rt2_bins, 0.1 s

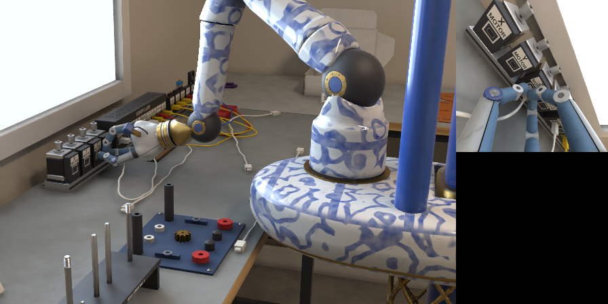R 615 -123 58, 95 -1 -33, 15 -87 46, 5, tips 0 -14 145, -1 -1 138, -13 8 146. Base. Camera -47 1205 527, 26 -92 -31, -96 -28 2

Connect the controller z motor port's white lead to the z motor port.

0 129 128 128 128 128 128 255 128 128 128 128 128 128 128 128 128 128 128 128
